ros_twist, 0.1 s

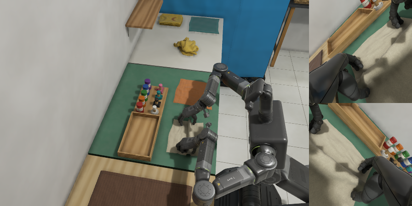R 469 -124 15, 0 0 -100, 98 20 0, 59, tips 15 10 124, 24 84 126, 6 84 125, -10 41 66, -22 40 59. L 449 81 15, 0 0 -100, -99 15 0, 56, tips 15 -11 124, 24 -82 125, 7 -82 125, -10 -40 66, -21 -39 60. Base. Camera 431 1017 1327, 15 -69 -71, -98 -20 -1

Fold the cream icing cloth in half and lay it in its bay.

right_twist: {linear: {x: 0.017, y: 0.005, z: 0.000}, angular: {x: 0.00, y: 0.00, z: 0.00}}
right_gripper: {position: 0.054}
right_thumb: {thumb_x: 0.000, thumb_y: 0.042, thumb_z: 0.000}
right_index: {index_x: 0.000, index_y: -0.032, index_z: 0.000}
right_middle: {middle_x: 0.001, middle_y: -0.042, middle_z: -0.002}
right_ring: {ring_x: 0.000, ring_y: 0.000, ring_z: 0.000}
right_little: {little_x: 0.000, little_y: 0.000, little_z: 0.000}
left_twist: {linear: {x: 0.017, y: 0.001, z: -0.003}, angular: {x: 0.00, y: 0.00, z: 0.00}}
left_gripper: {position: 0.051}
left_thumb: {thumb_x: -0.001, thumb_y: -0.045, thumb_z: 0.005}
left_index: {index_x: 0.000, index_y: 0.032, index_z: 0.000}
left_middle: {middle_x: 0.000, middle_y: 0.028, middle_z: 0.000}
left_ring: {ring_x: 0.000, ring_y: 0.000, ring_z: 0.000}
left_little: {little_x: 0.000, little_y: 0.000, little_z: 0.000}
cmd_vel: {linear: {x: 0.000, y: 0.000}, angular: {z: 0.00}}
